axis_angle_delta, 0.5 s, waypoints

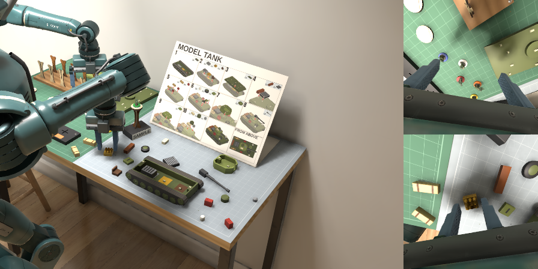R 375 93 31, 2 -1 -100, 86 -51 2, 38. L 417 365 92, -1 0 -100, 96 -27 -1, 110. Base. Camera -8 -1052 888, 45 70 -56, 87 -49 7

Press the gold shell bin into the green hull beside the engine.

right position: 0.0 0.0 -1.6; rotation: 0.84 0.14 0.52 0.3; gripper: 2.1
left position: 0.0 0.0 0.0; rotation: 0.55 -0.31 -0.78 0.6
base: -0.1 0.0 0.0
